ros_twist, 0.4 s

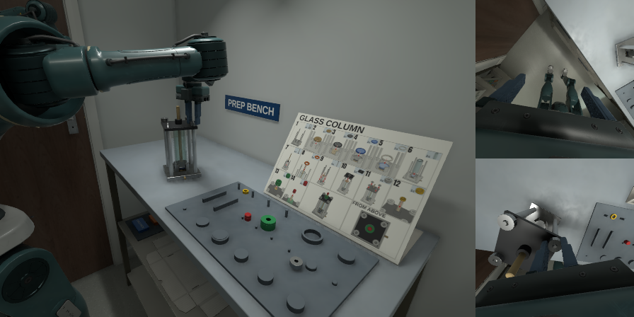R 505 -309 220, 0 1 -100, -20 -98 0, 24. L 393 137 339, 0 0 -100, 0 -100 0, 110. Base. Camera -299 -676 412, 91 22 -36, 25 -97 3

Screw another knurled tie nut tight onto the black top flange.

right_twist: {linear: {x: -0.001, y: 0.001, z: 0.000}, angular: {x: 0.00, y: 0.00, z: -2.06}}
right_gripper: {position: 0.000}
left_twist: {linear: {x: 0.000, y: 0.000, z: 0.000}, angular: {x: 0.00, y: 0.00, z: 0.00}}
left_gripper: {position: 0.110}
cmd_vel: {linear: {x: 0.000, y: 0.000}, angular: {z: 0.000}}
